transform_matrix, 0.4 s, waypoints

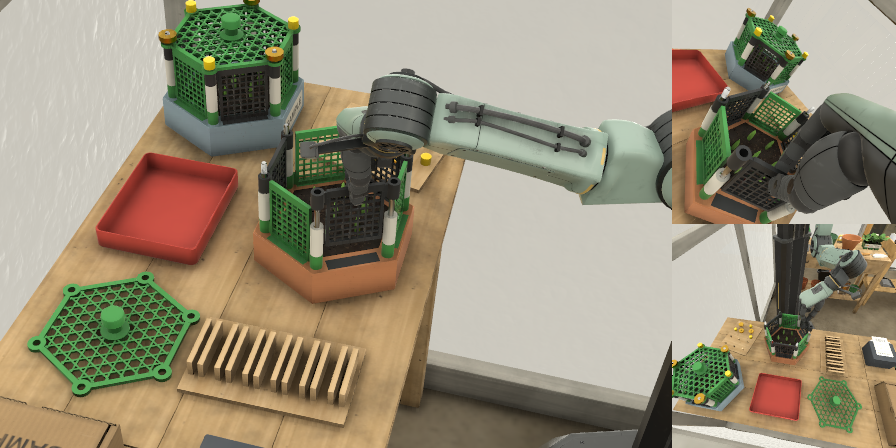R 392 -374 193, -4 -6 -100, -46 -88 7, 0, tips 20 47 148, 22 67 150, 8 54 76, -13 51 67. Camera 1018 432 1038, -44 -60 -67, -82 57 3
matrix: 0.885 -0.465 -0.037 0.392 -0.466 -0.882 -0.064 -0.374 -0.003 0.074 -0.997 0.193; gripper: 0.000; thumb: 0.020 0.047 0.148; index: 0.022 0.067 0.150; middle: 0.008 0.054 0.076; ring: -0.013 0.051 0.067

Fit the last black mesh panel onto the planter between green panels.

matrix: 0.885 -0.465 -0.037 0.392 -0.466 -0.882 -0.064 -0.375 -0.003 0.073 -0.997 0.170; thumb: 0.022 0.060 0.144; index: 0.024 0.052 0.144; middle: 0.008 0.053 0.077; ring: -0.013 0.051 0.068
